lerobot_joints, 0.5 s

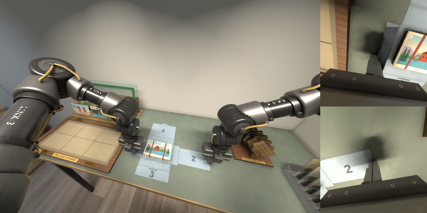R joints 108 27 -124 128 -60 -2 12, 412 -208 14, 0 -1 -100, -12 -99 1, 0. L joints 106 21 -120 125 -64 -1 2, 418 178 16, 0 4 -100, -12 -99 -4, 0. Torso joints 661. Base. Camera 135 10 550, 79 8 -61, 11 -99 0
{"right_j1.pos": 107.8, "right_j2.pos": 27.1, "right_j3.pos": -124.2, "right_j4.pos": 127.8, "right_j5.pos": -60.4, "right_j6.pos": -2.5, "right_j7.pos": 12.1, "right_grip.pos": 0, "left_j1.pos": 106.1, "left_j2.pos": 21.3, "left_j3.pos": -120.2, "left_j4.pos": 124.8, "left_j5.pos": -64.1, "left_j6.pos": -0.6, "left_j7.pos": 2.4, "left_grip.pos": 0, "t1.pos": 660.6, "forward.pos": 0.0, "left.pos": 0.0, "turn_left.pos": 0.0}

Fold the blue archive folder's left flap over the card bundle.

{"right_j1.pos": 107.4, "right_j2.pos": 27.1, "right_j3.pos": -124.3, "right_j4.pos": 127.6, "right_j5.pos": -60.1, "right_j6.pos": -2.8, "right_j7.pos": 11.7, "right_grip.pos": 0, "left_j1.pos": 107.9, "left_j2.pos": 20.2, "left_j3.pos": -119.1, "left_j4.pos": 135.1, "left_j5.pos": -65.0, "left_j6.pos": -14.6, "left_j7.pos": 13.4, "left_grip.pos": 0, "t1.pos": 660.2, "forward.pos": 0.0, "left.pos": 0.0, "turn_left.pos": 0.0}
